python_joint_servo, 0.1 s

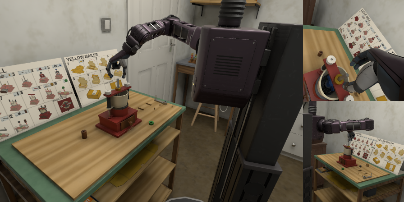R joints 105 56 -104 132 60 -70 74, 450 -134 270, -1 1 -100, 99 15 -1, 41, tips 13 13 105, 20 66 105, 5 66 105, -8 34 55, -18 32 50. Torso joints 720. Base. Camera 150 594 523, 17 -89 -43, -98 -21 5
arm.servo_j([1.839, 0.983, -1.818, 2.302, 1.053, -1.218, 1.297])
arm.gripper.move(0.041)
arm.move_thumb(0.013, 0.013, 0.105)
arm.move_index(0.020, 0.066, 0.105)
arm.move_middle(0.005, 0.066, 0.105)
arm.move_ring(-0.008, 0.034, 0.055)
arm.move_little(-0.018, 0.032, 0.050)
torso.move(0.720)
base.move(0.000, 0.000, 0.000)

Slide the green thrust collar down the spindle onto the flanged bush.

arm.servo_j([1.866, 0.985, -1.800, 2.302, 1.096, -1.234, 1.283])
arm.move_thumb(0.012, 0.012, 0.105)
arm.move_little(-0.017, 0.033, 0.049)
